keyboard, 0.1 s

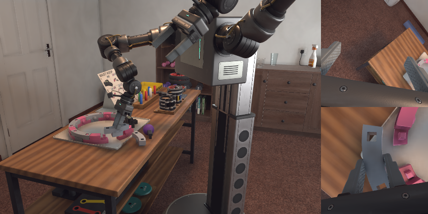R -215 488 1198, -37 90 -22, -51 0 86, 33. L 8 76 740, -74 66 -11, -33 -21 92, 110. Base. Camera 597, 0 31 95, 100 0 0

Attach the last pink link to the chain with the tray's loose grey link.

R> x33
